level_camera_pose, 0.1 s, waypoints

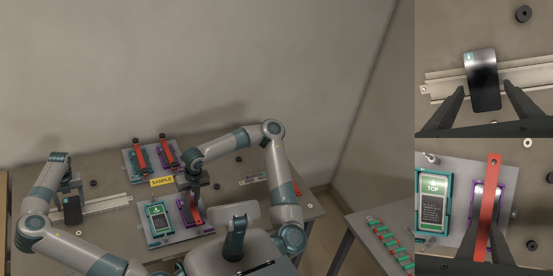R -1 1287 1079, 0 100 0, 94 0 33, 23. L -507 1333 1089, 0 100 0, 94 0 33, 84. Base. Camera 1379, 3 65 76, 100 -5 0
R500822520500600500594500533023 L373833522500600500594500533084 B500500500

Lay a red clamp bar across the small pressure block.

R500823520500600500594500533001 L373835522500600501595500532084 B500501500
